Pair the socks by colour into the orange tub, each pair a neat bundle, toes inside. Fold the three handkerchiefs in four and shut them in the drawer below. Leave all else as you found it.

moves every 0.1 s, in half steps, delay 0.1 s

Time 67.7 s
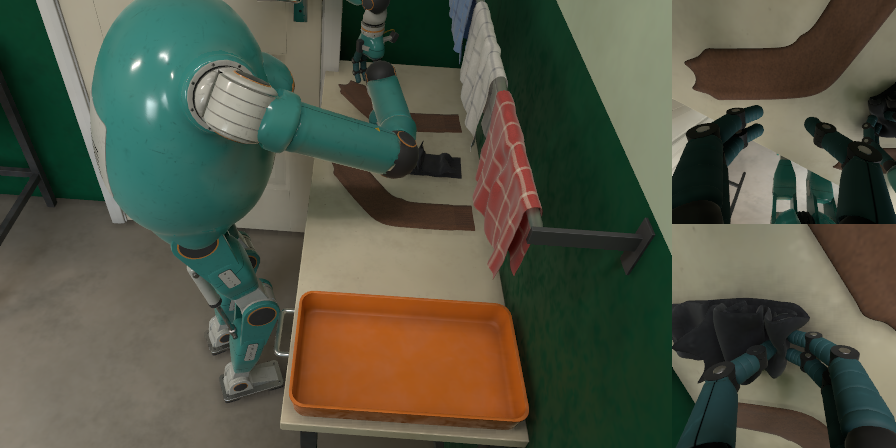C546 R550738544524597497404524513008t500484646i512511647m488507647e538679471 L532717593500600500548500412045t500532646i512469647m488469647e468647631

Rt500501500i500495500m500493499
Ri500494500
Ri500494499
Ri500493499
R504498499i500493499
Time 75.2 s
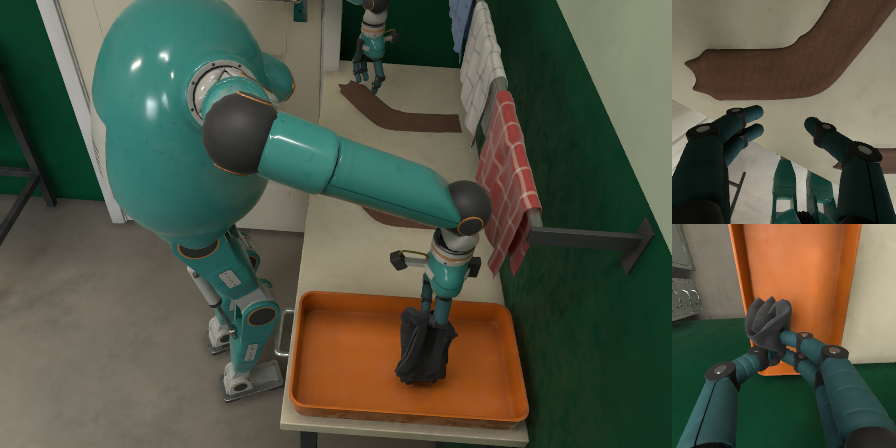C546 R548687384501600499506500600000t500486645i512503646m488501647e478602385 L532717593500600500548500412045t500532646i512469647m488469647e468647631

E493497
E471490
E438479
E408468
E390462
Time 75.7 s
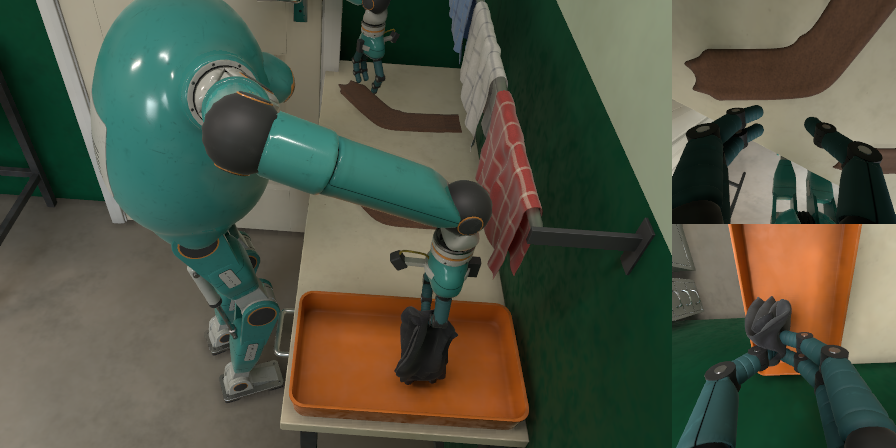C546 R548687384501600499506500600000t500486645i512503646m488501647e478602385 L532717593500600500548500412045t500532646i512469647m488469647e468647631

E391463
E411470
E444481
hold
hold
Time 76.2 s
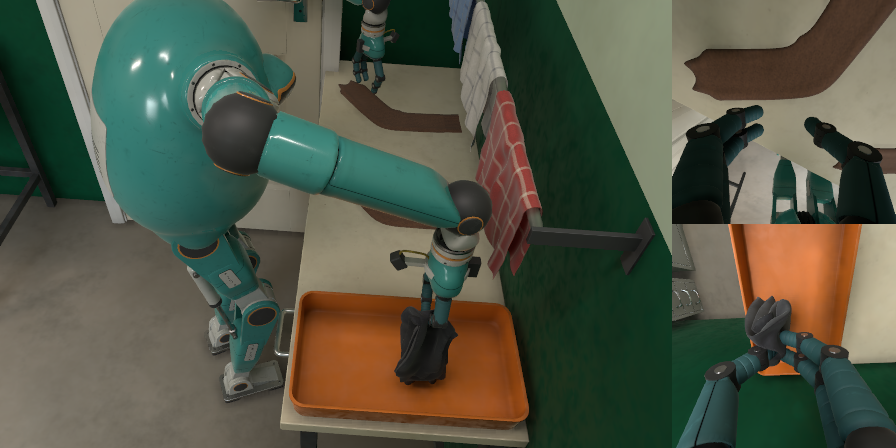C546 R548687384501600499506500600000t500486645i512503646m488501647e478602385 L532717593500600500548500412045t500532646i512469647m488469647e468647631

hold
hold
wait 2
R500510500
R500522500e507512495
R501530502
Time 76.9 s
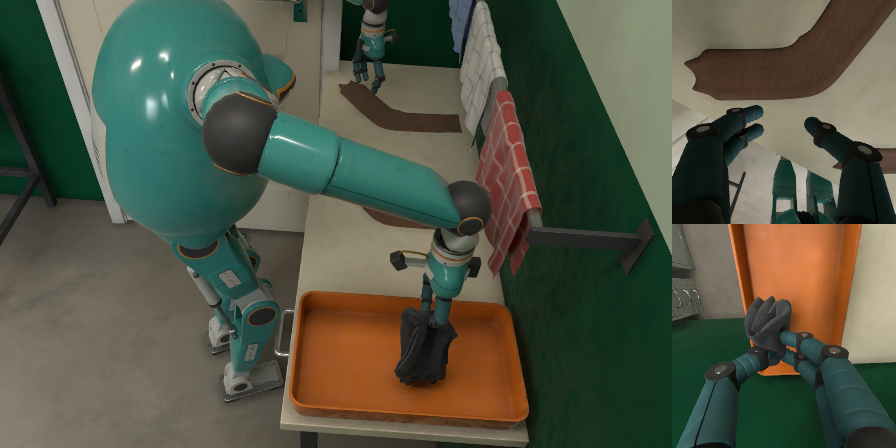C546 R548689384500600499506501600000t500486645i512503646m488501647e479603384 L532717593500600500548500412045t500532646i512469647m488469647e468647631

R501532506
R500530515
R500528526
R500526535
R500524541
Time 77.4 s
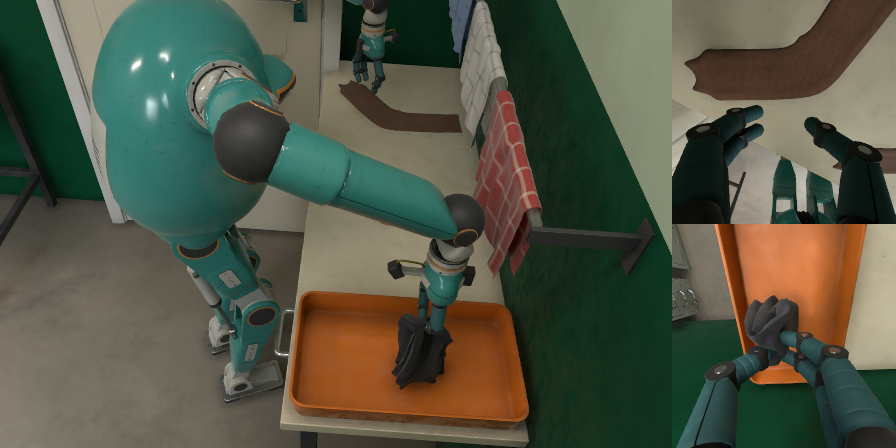C546 R549697389500600499506501600000t500486645i512503646m488501647e482605384 L532717593500600500548500412045t500532646i512469647m488469647e468647631

R503522547502502499500
R503522547
R503524542
R501524539
R501526537
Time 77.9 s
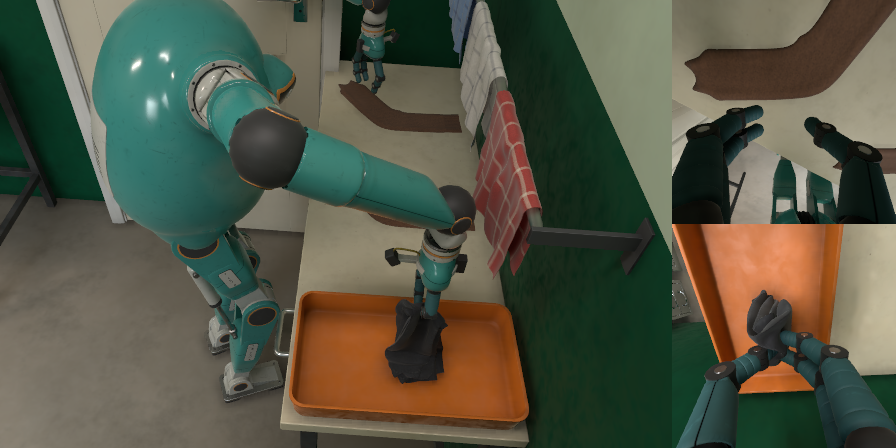C546 R549704402501600500506500600000t500486645i512503646m488501647e487608384 L532717593500600500548500412045t500532646i512469647m488469647e469647631

R502526534501500502500
R501528532
R501528532
R502524530
R502522525
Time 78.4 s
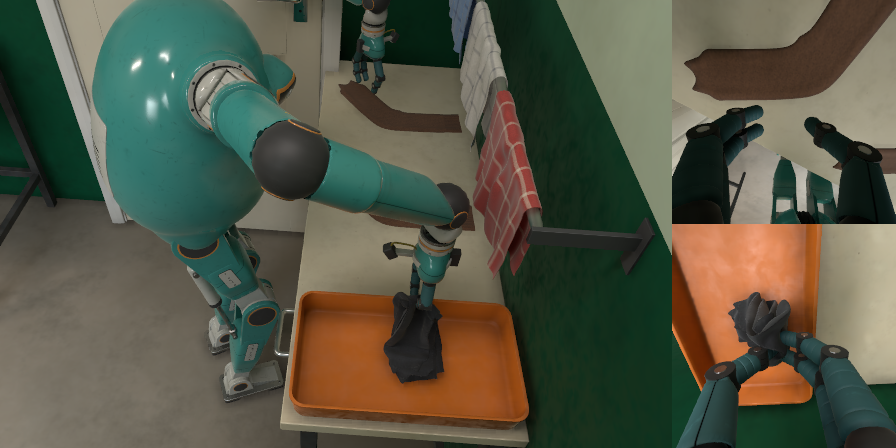C546 R550711410500600500506500600000t500486645i512503646m488501647e494612384 L532717593500600500548500412045t500532646i512469647m488469647e469647631

R500518520
R499512513
hold
R501502502
hold
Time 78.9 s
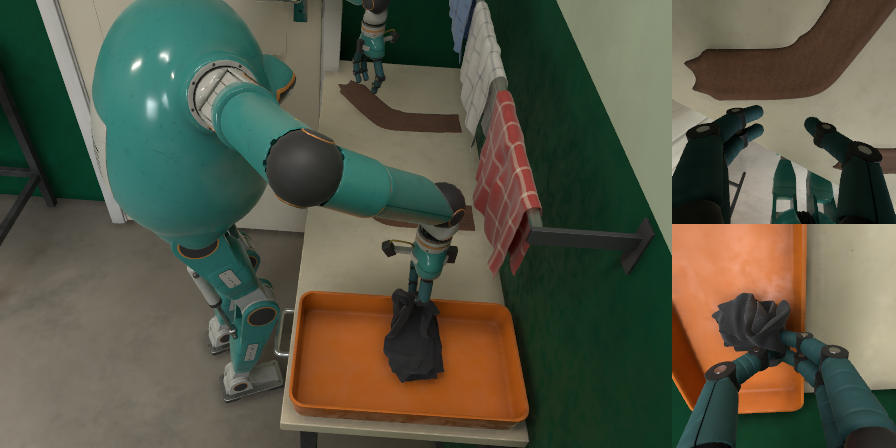C546 R550714414500600500506500600000t500486645i512503646m488501647e496614384 L532717593500600500548500412045t500532646i512469647m488469647e469647631

hold
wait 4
Re502492504
R499500498
Re503488507
hold
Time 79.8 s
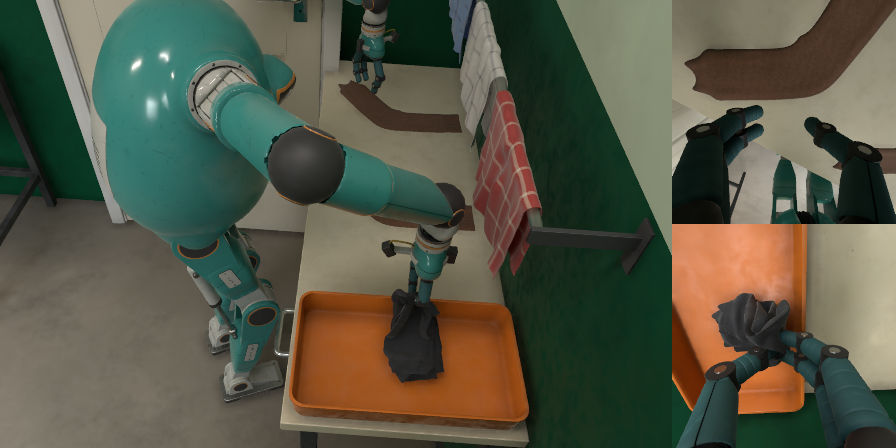C546 R550714414500600500506500600000t500486645i512503646m488501647e497613385 L532717593500600500548500412045t500532646i512469647m488469647e469647631

Re506488508
hold
Re506490508
Re507484512
hold
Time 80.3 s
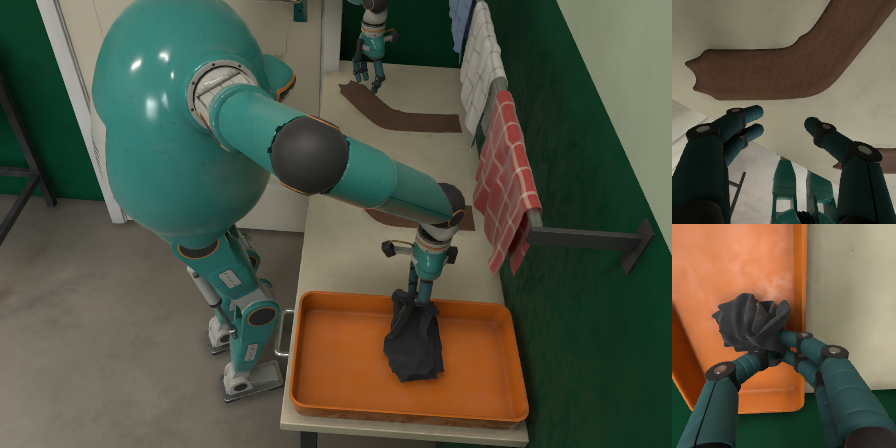C546 R550715414500600500506500600000t500486645i512503646m488501647e498609388 L532717593500600500548500412045t500532646i512469647m488469647e469647631

Re506484513
R499500498e511478519
Re511476521
R500498500e509478520
Re512480523
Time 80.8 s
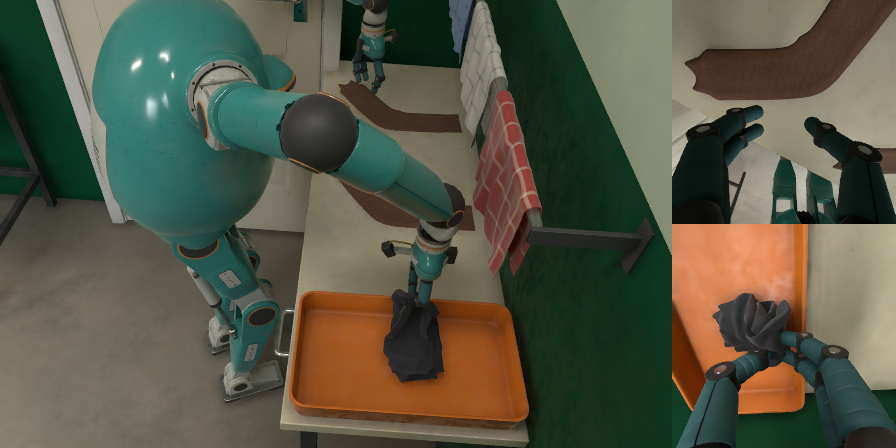C546 R550714414500600500506500600000t500486645i512503646m488501647e501604392 L532717593500600500548500412045t500532646i512469647m488469647e469647631

R500500500e515474530
Re516472532
R499500498500502500500e516476532
Re517478534
R498498496500500500500e512482528
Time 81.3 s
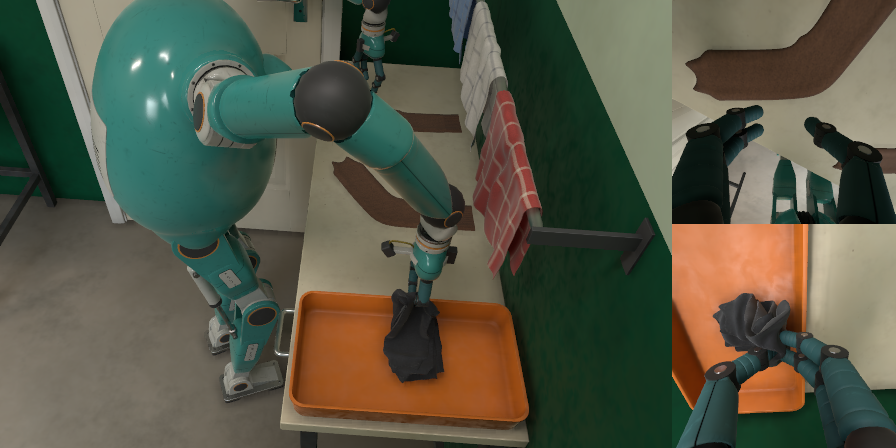C546 R550715414500600500506500600000t500486645i512503646m488501647e506598401 L532718593499600500548500412045t500532646i512469647m488469647e469647631

R500486489499496498500e492486506
R498478479501494497500
R496470471501492497500
R496464467499490498500
R497464468499488498500
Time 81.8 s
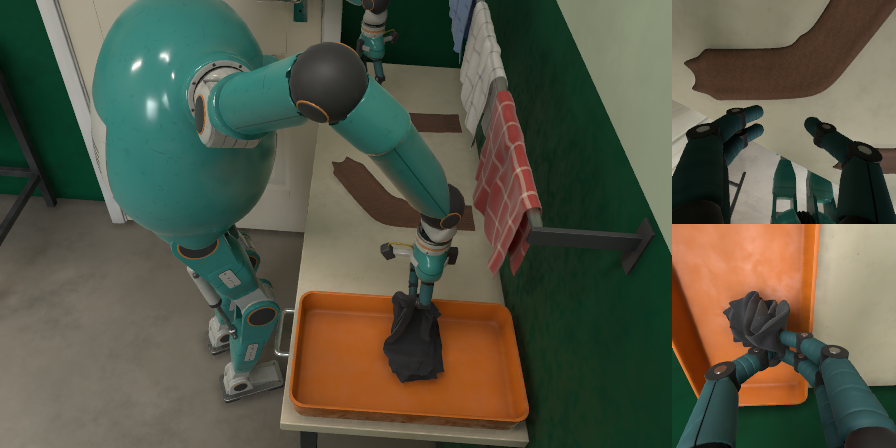C546 R549708408502600500500500600000t500486645i512503646m488501647e500593401 L532717593500600500548500412045t500532646i512469647m488469647e469647631

R498464470499488498500
R501466473499488498500
R505468476498486496500
R506468478498478494500
R505466481495472493500
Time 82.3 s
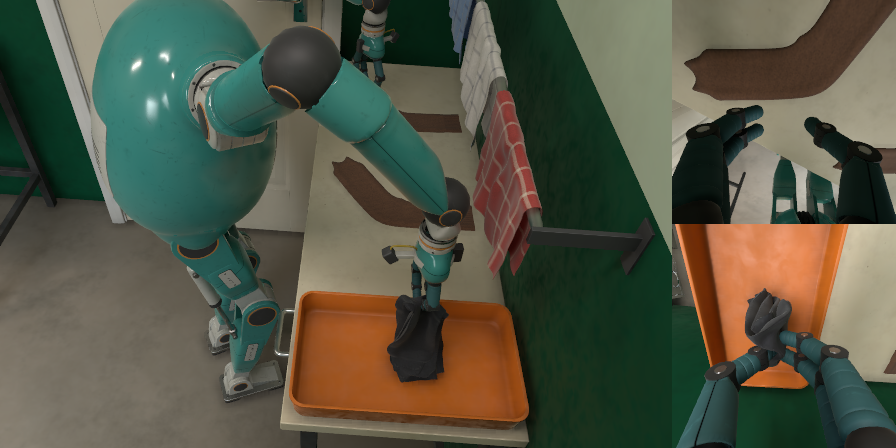C546 R550699401505600500488501599000t500486645i512503646m488501647e492589401 L532717593500600500548500412045t500532646i512469647m488469647e469647631

R505466481494470492500
R505468482497470493500
R505468482497470493500
R505468482495470493500
R504472485494470492500
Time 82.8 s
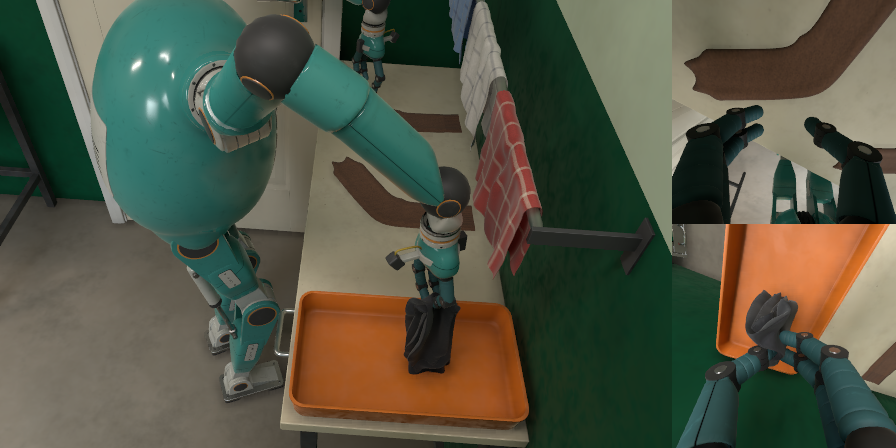C546 R551690396512599498460507591000t500486645i512503646m488501647e485586400 L532717593500600500548500412045t500532646i512469647m488469647e469647631

R504476485496472491500
R505482487497472493500
R506488489495470493500
R504494489494470492500
R505498491493472490500
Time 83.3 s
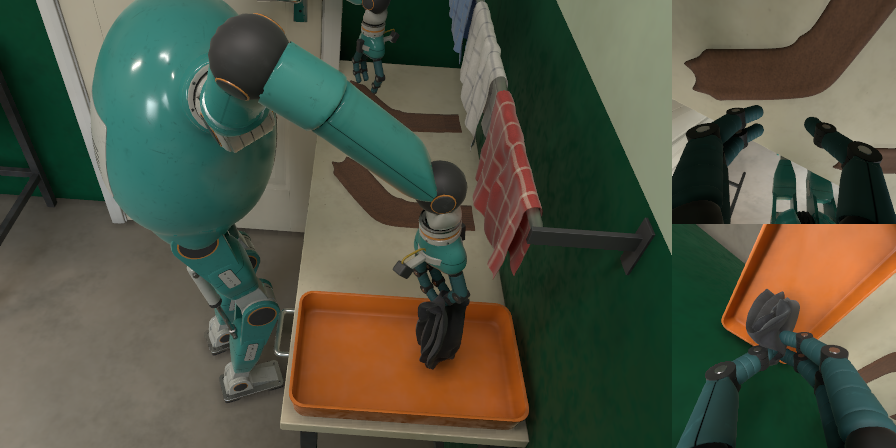C546 R553685392520598498437514576000t500486645i512503646m488501647e479586398 L532717593500600500548500412045t500532646i512469647m488469647e469647631

R508500494492472491500
R513500494490472491500
R517502495490472491500
R520502496489472490500
R521502498489474490500
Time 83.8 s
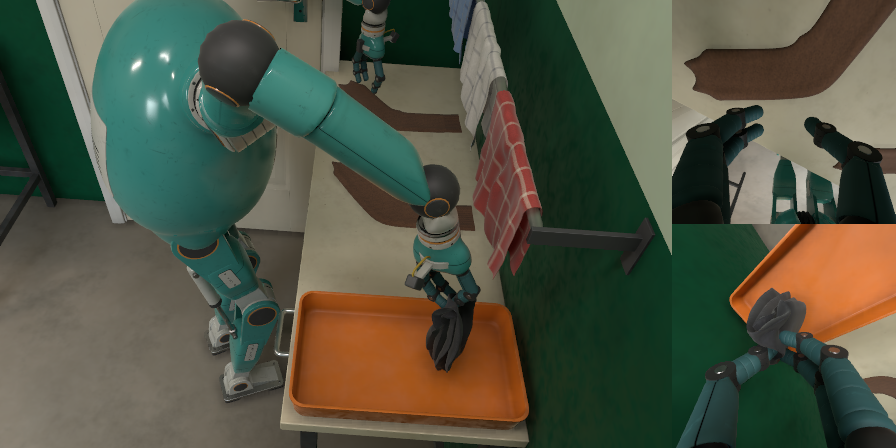C546 R557685390531595496420528552000t500486645i512503646m488501647e477588397 L532717593500600500548500412045t500532646i512469647m488469647e469647631

R520502500491474489500
R520502500492472491500
R520504500490472491500
R517504499489472490500
R511504500491474489500
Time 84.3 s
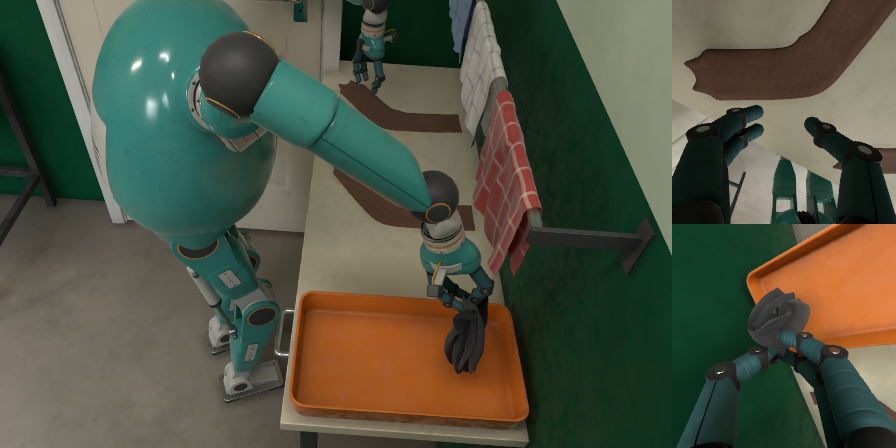C546 R562686390540591496412540527000t500486645i512503646m488501647e478590394 L532717593500600500548500412045t500532646i512469647m488469647e469647631

R507504501492474491500
R500516500492480492500
R494532501495488493500
R485544500497494497500
R480546500497496499500e518502501
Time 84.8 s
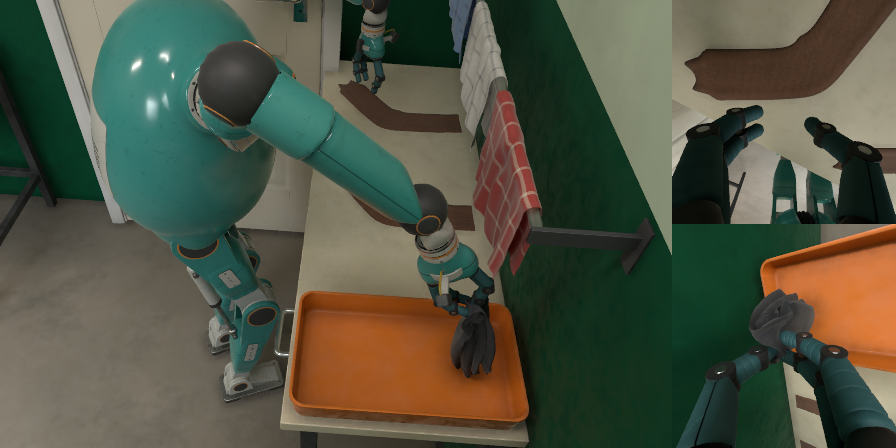C546 R562692390547588498412547510000t500486645i512503646m488501647e479591393 L532717593500600500548500412045t500532646i512469647m488469647e469647631

R477542501499498498500e519498505
R473536503
R470532500499500498500
R466528502
R462528503e572476565
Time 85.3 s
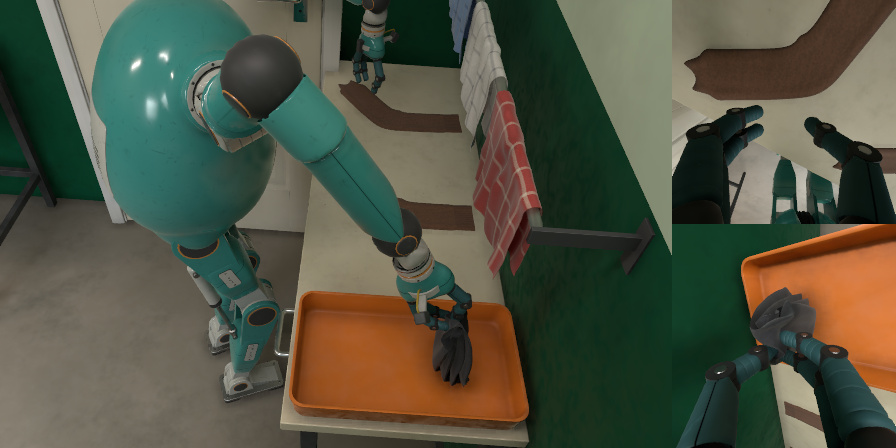C546 R555701390548588497413548508000t500486645i512503646m488501647e488588400 L532717593500600500548500412045t500532646i512469647m488469647e468647631

R461528501501502497500e563490551
R458528503e542502527
R457526501499500498500
R456526499499500498500
R456526499
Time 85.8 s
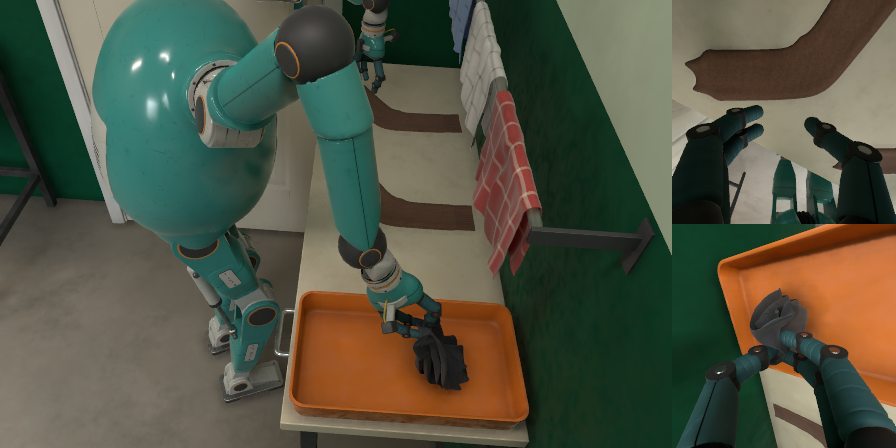C546 R544709391549587498413549509000t500486645i512503646m488501647e500588407 L532717593500600500548500412045t500532646i512469647m488469647e468647631

R457526501
R460524502
R458524503
R458524503
R458524503
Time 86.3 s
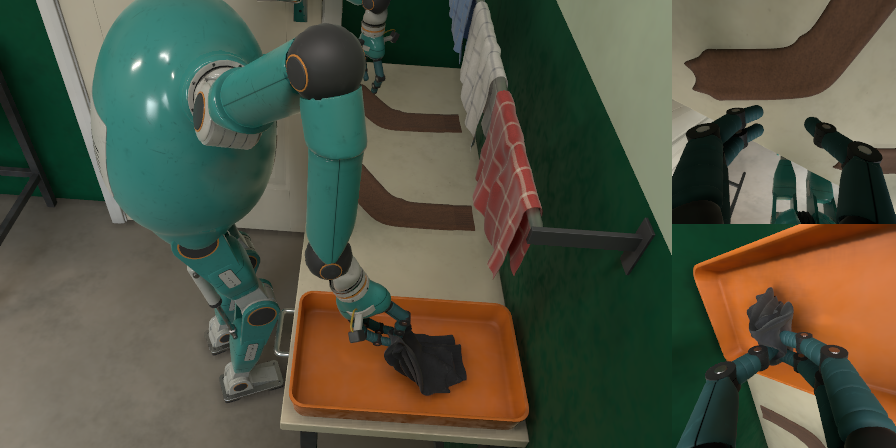C546 R533716392550587498414550509000t500486645i512503646m488501647e502593404 L532717593500600500548500412045t500532646i512469647m488469647e469647631

R458522503
R458522503
R457520501
R458520503
R462518503
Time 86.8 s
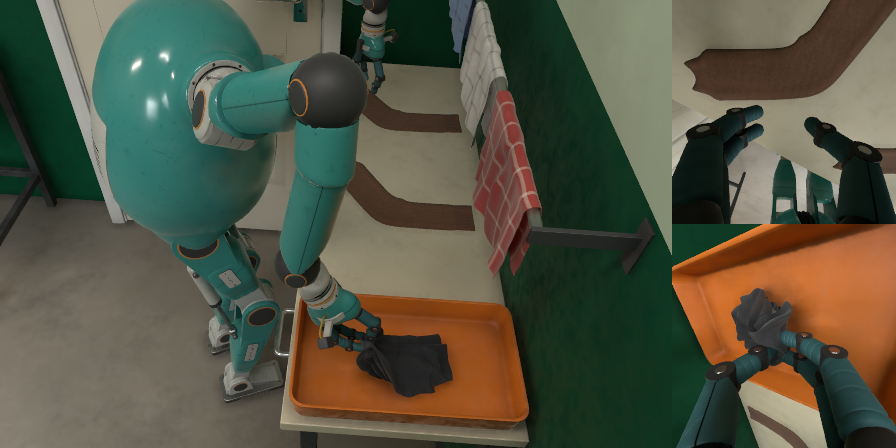C546 R521723392550587498414550509000t500486645i512502646m488501647e503599398 L532717593500600500548500412045t500532646i512469647m488469647e468647631

R466514502497502499500
R475510502
R483506501500500500500
R492504501
hold
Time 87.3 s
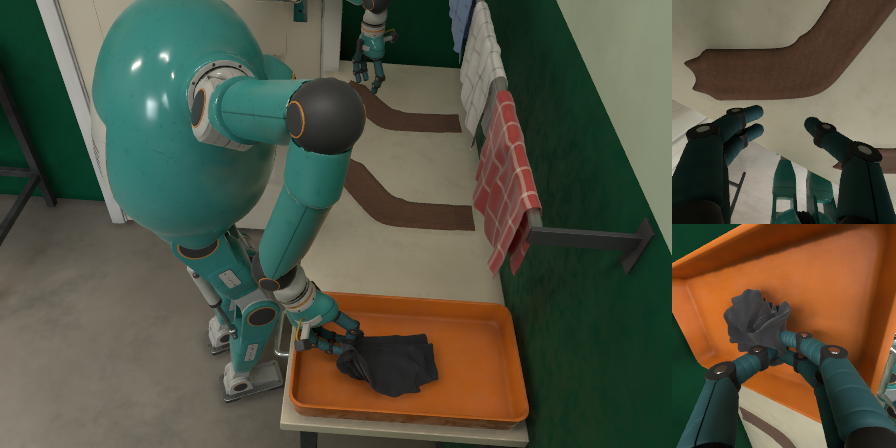C546 R514726393550587497414550509000t500486645i512502646m488501647e502603394 L532717593500600500548500412045t500532646i512469647m488469647e468647631

R500500500
hold
hold
R510496498501500502500
R526494495501500506500e509482520
R544488496500500511500e512472534
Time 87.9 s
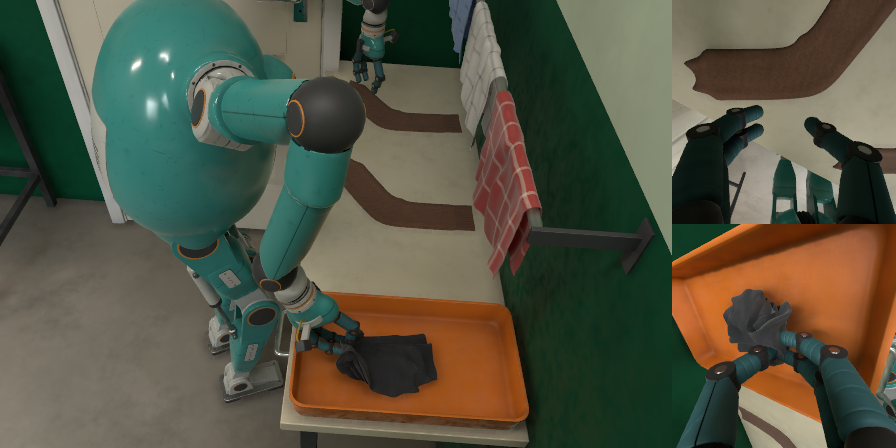C546 R517725392547588497412547509000t500486645i512502646m488501647e503601396 L532717593500600500548500412045t500532646i512469647m488469647e469647631

R559482494501500517500
R565474494502498519500
R563470494503498518500
R547474497502500514500
R528484499500500509500
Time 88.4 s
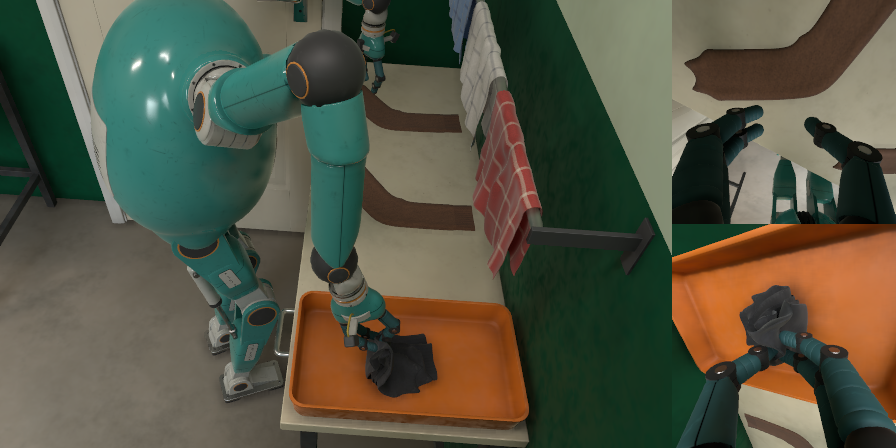C546 R531718391534594499406534509000t500486645i512503646m488501647e500591404 L532717593500600500548500412045t500532646i512469647m488469647e469647631

R516490502501500506500
R512490503502500506500
R513488499500500504500
R515488494497500503500e457504471
R514490498498500505500e445514458
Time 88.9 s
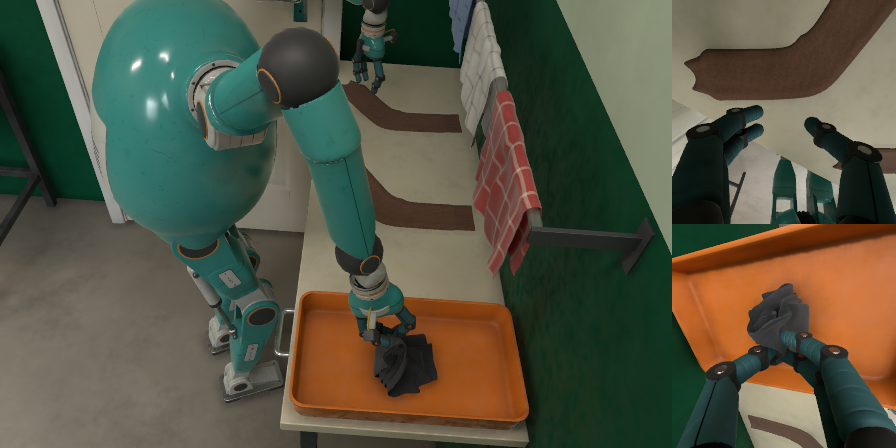C546 R535715390529596498405530509000t500486645i512503646m488501647e491590398 L532717593500600500548500412045t500532646i512469647m488469647e468647631

R520482506501498508500
R526468510502496510500
R530456513500496511500
R529450511500496509500
R528448510500496509500
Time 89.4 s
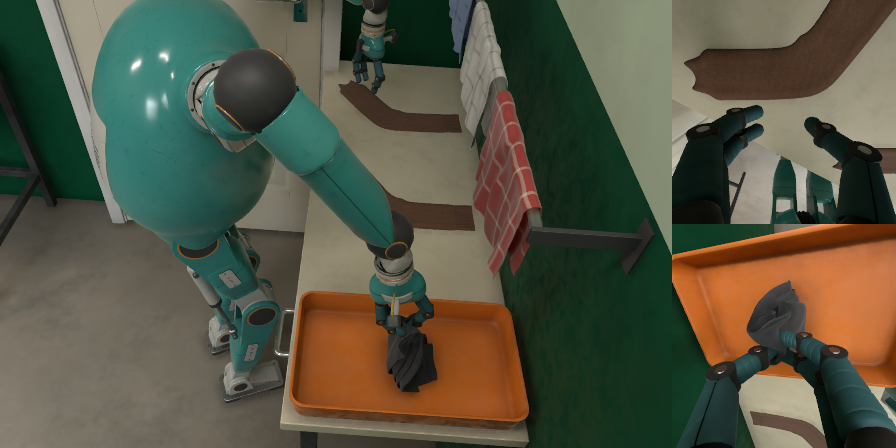C546 R542706393521598499403521507000t500486645i512503646m488501647e481592393 L532717593500600500548500412045t500532646i512469647m488469647e468647631

R526444510500496509500
R522438510500496511500
R519436509500496511500
R517438510501496508500
R510442509501496506500
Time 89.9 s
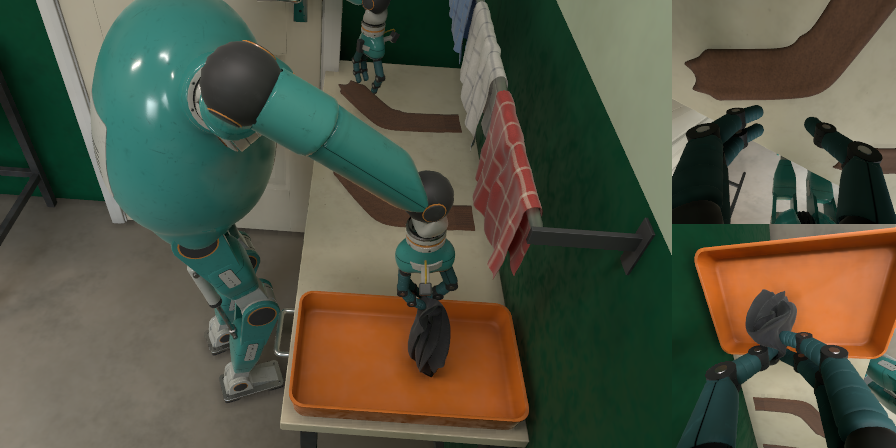C546 R547689396512599500401512504000t500486645i512503646m488501647e477591393 L532717593500600500548500412045t500532646i512469647m488469647e468647631

R505454507501496506500
R504468505500498504500
R502482504
hold
hold
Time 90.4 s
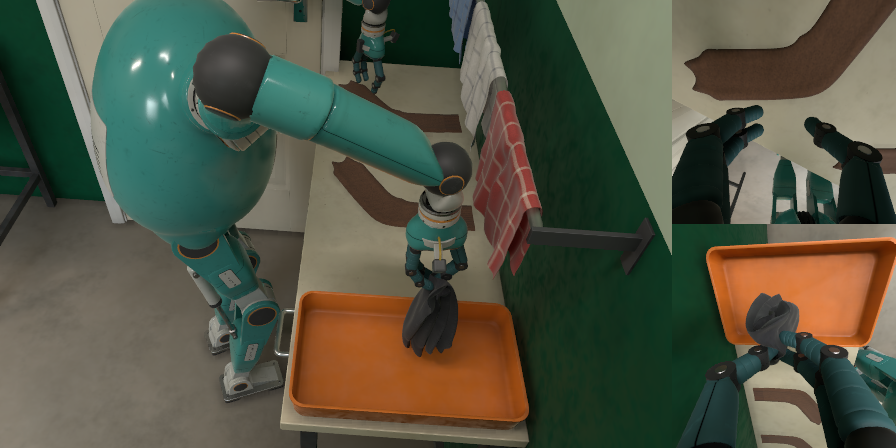C546 R548681397509600500400509502000t500486645i512503646m488501647e476590394 L532717593500600500548500412045t500532646i512469647m488469647e469647631

hold
hold
hold
Re497514488
Re491526475
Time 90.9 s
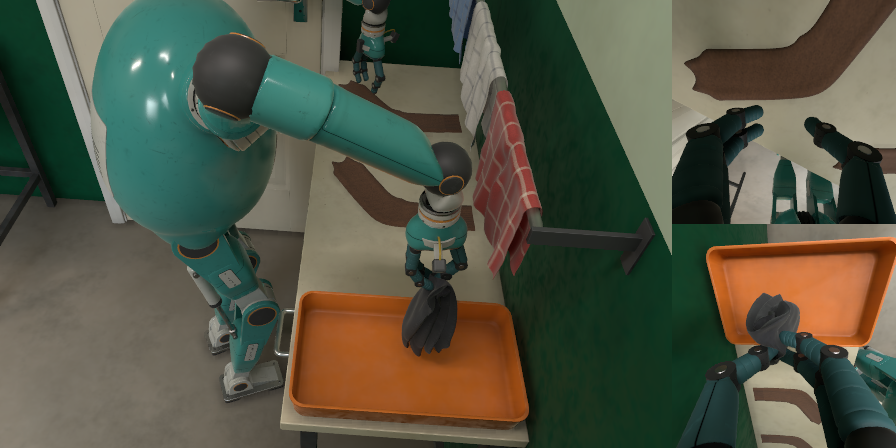C546 R548681397509600500400509502000t500486645i512503646m488501647e475591393 L532717593500600500548500412045t500532646i512469647m488469647e469647631

R502500499e491532474
R502498499e491532474
Re493534475
Re492532477
Re496534480
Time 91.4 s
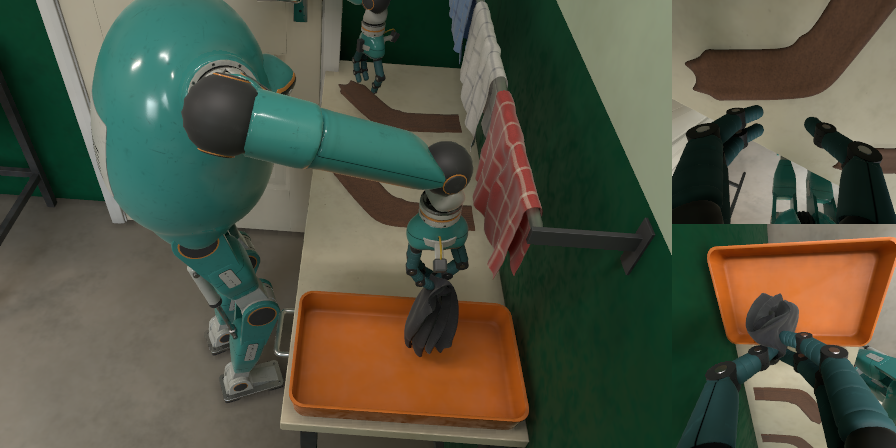C546 R548681397509600500400509503000t500486645i512503646m488501647e473599386 L532717593500600500548500412045t500532646i512469647m488469647e468647631

Re496534480
Re497532482
R500498500e497532482
Re498534486
Re498534486
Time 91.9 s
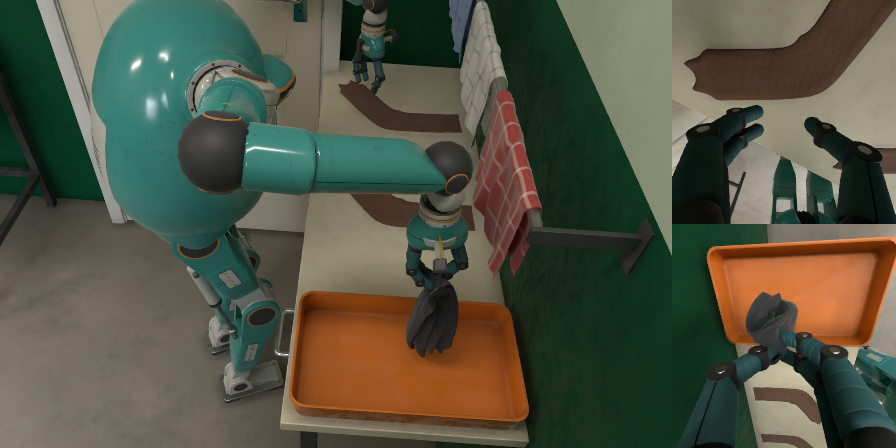C546 R548681397509600500400509503000t500486645i512503646m488501647e471609381 L532717593500600500548500412045t500532646i512469647m488469647e468647631

R500500500498498501500e499534487
Re499532487
R500500500e502534488
Re500534489
Re500536491
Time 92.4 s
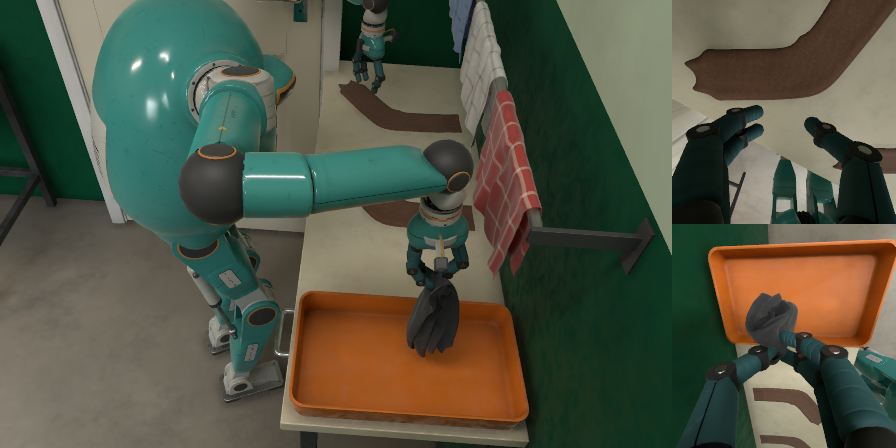C546 R548681397509600500400509502000t500486645i512503646m488501647e471618378 L532717593500600500548500412045t500532646i512469647m488469647e468647631

Re500536491
Re503536492
R502498499e503536492
Re504538494
Re505540496
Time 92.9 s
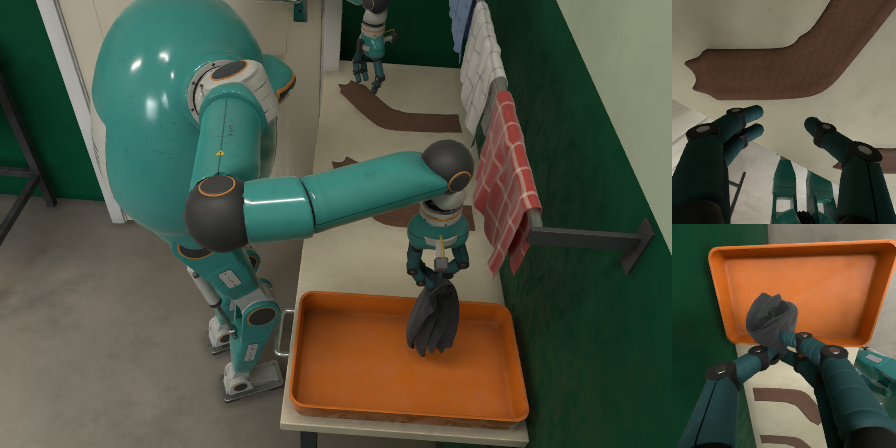C546 R548681397509600500400509502000t500486645i512503646m488501647e472628375 L532717593500600500548500412045t500532646i512469647m488469647e468647631

R500500500e506542498
R500498500e506542498
Re506540499
hold
hold
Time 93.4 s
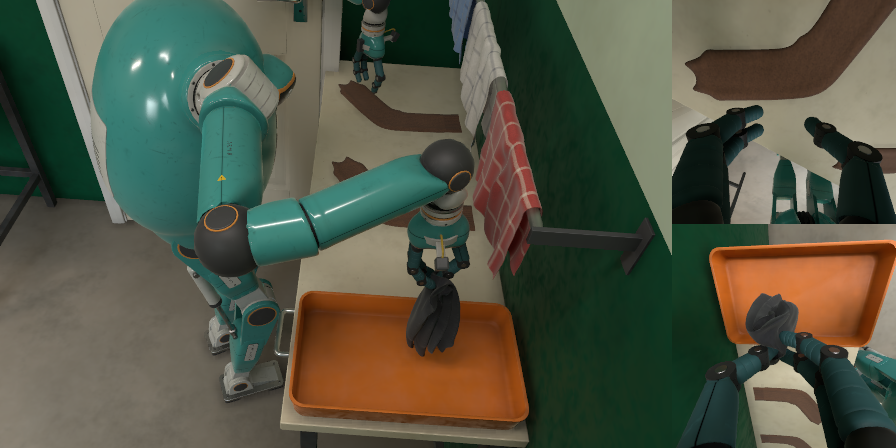C546 R548681397508600500400508502000t500486645i512503646m488501647e473638375 L532717593500600500548500412045t500532646i512469647m488469647e469647631

hold
hold
hold
hold
hold
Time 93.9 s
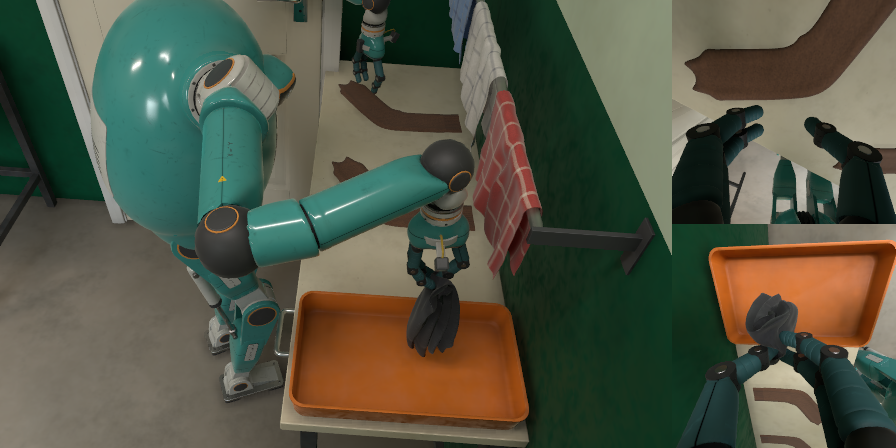C546 R548681397508600500400508502000t500486645i512503646m488501647e473638375 L532717593500600500548500412045t500532646i512469647m488469647e469647631

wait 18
R497494514
R496488530499496503500e509474500
R491484545501494506500e514456503
R487482556501494508500e521462504
R487484560501492508500e526480504
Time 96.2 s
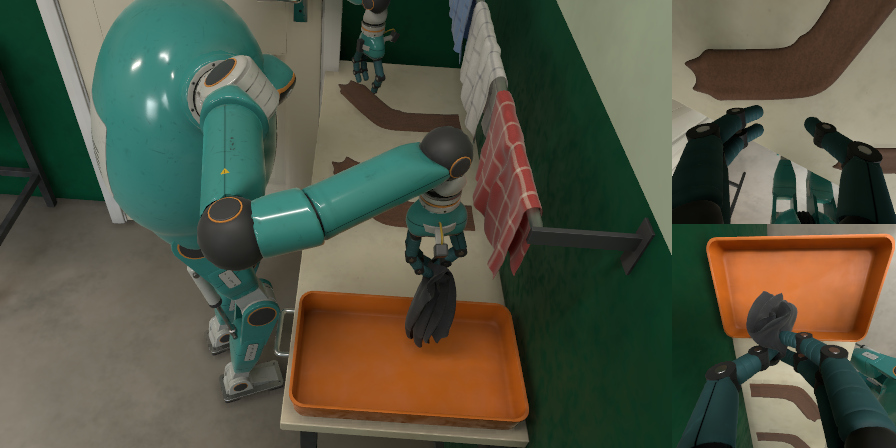C546 R546678405505600500400505500000t500486645i512503646m488501647e476631376 L532717593500600500548500412045t500532646i512469647m488469647e469647631

R486486558501492508500
R483492557500492509500
R483492557501492508500
R483494555501492508500
R482496554501492508500
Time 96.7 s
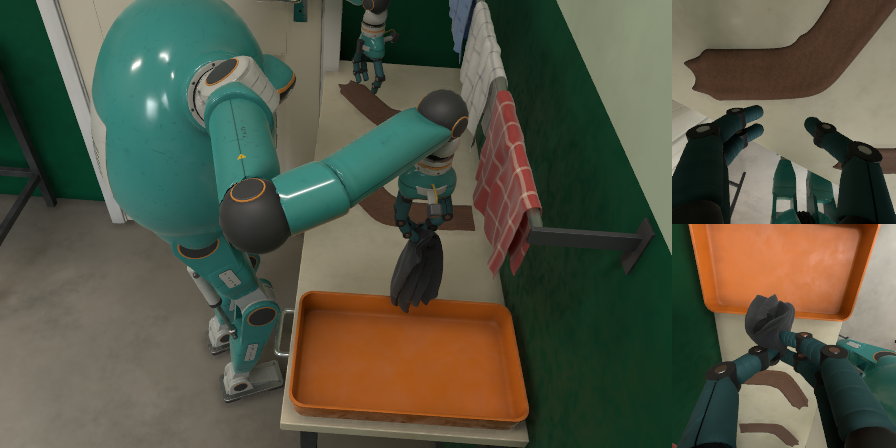C546 R541675422498600500400498491000t500486645i512503646m488501647e484626377 L532717593500600500548500412045t500532646i512469647m488469647e468647631

R479500553500490509500
R477504552500490509500
R471508549498490512500
R465512546498488512500
R461516541498488512500
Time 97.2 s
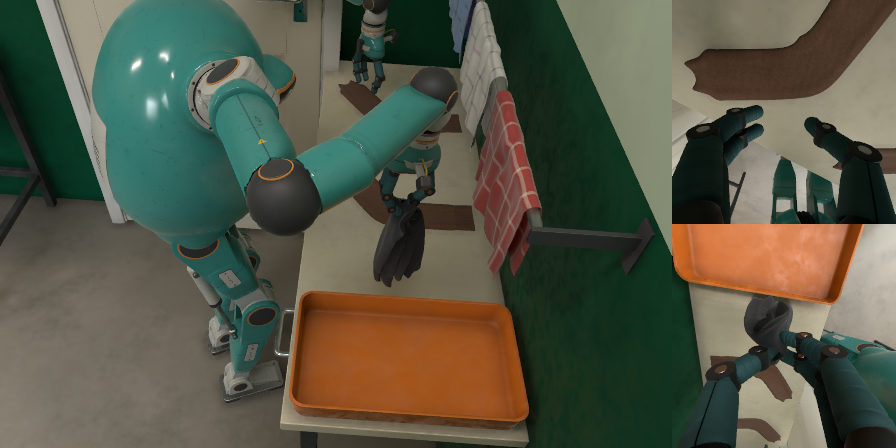C546 R535676435489599498402489483000t500487645i512503646m488501647e492621381 L532717593500600500548500412045t500532646i512469647m488469647e468647631

R456518539498490512500
R459520535500490509500
R463520529499490507500
R470516522499494507500
R480510513500496504500
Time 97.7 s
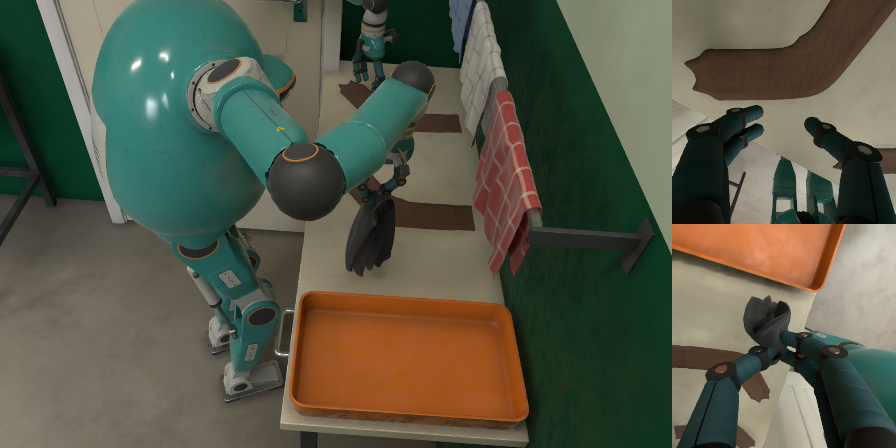C546 R524681445481598495406481473000t500487645i512503646m488501647e498618384 L532717593500600500548500412045t500532646i512469647m488469647e468647631

R490504507
hold
R500500500
hold
hold
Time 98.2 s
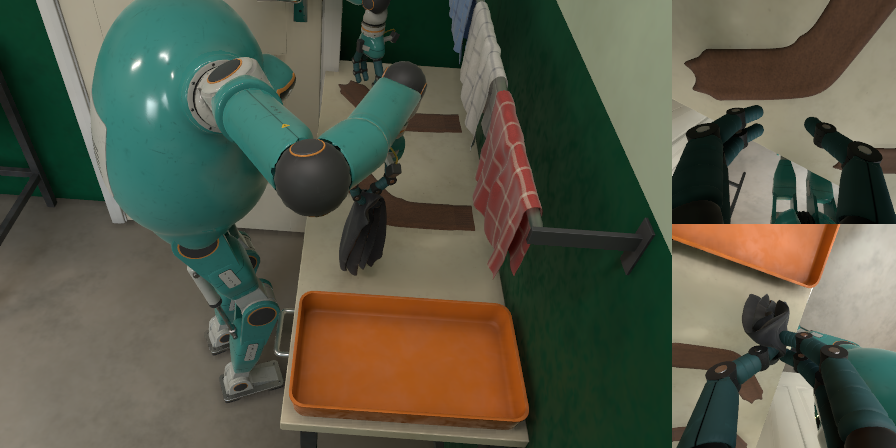C546 R522682446480598495406480472000t500487645i512503646m488501647e498618384 L532717593500600500548500412045t500532646i512469647m488469647e468647631

hold
hold
hold
hold
hold
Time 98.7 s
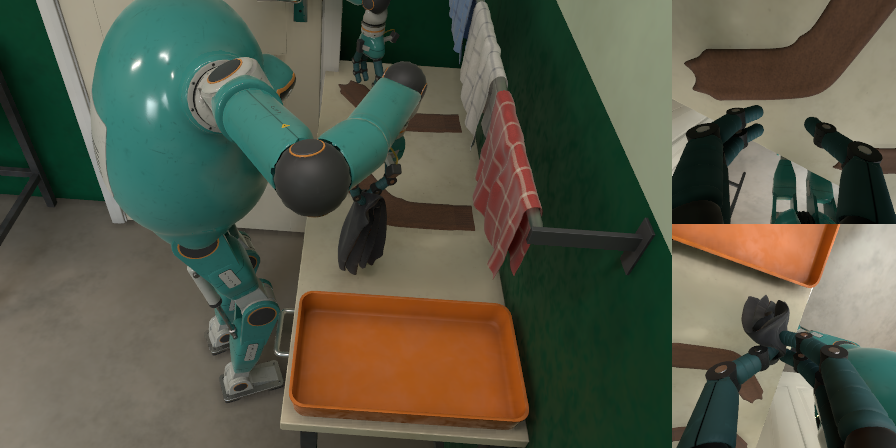C546 R522682446480598495406480472000t500487645i512503646m488501647e498618384 L532717593500600500548500412045t500532646i512469647m488469647e468647631

hold
hold
hold
hold
hold
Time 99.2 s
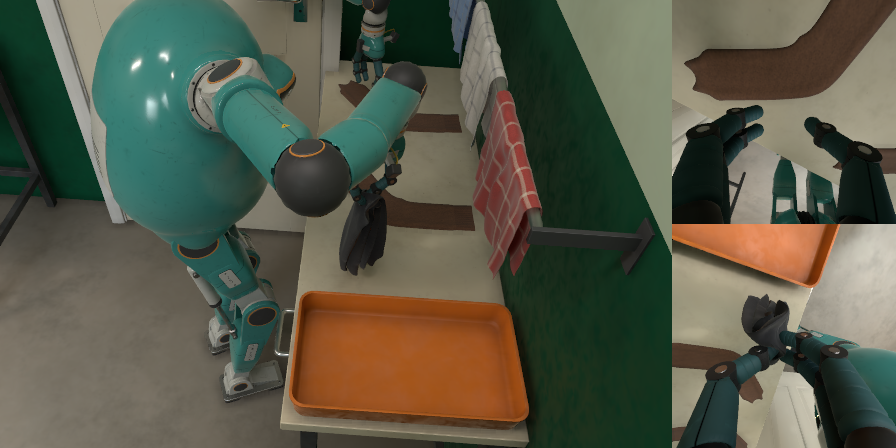C546 R522682446480598495406480472000t500487645i512503646m488501647e498618384 L532717593500600500548500412045t500532646i512469647m488469647e468647631

hold
R503510501
R503522503
R506534504
R511542504
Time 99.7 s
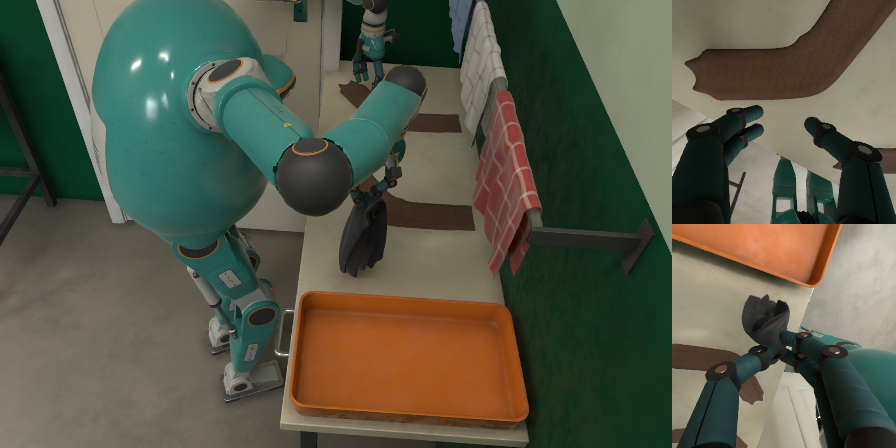C546 R523685447480598495406480472000t500487645i512503646m488501647e500617385 L532717593500600500548500412045t500532646i512469647m488469647e468647631

R515544504
R516542506
R519538509
R524536509
R528536510501500497500
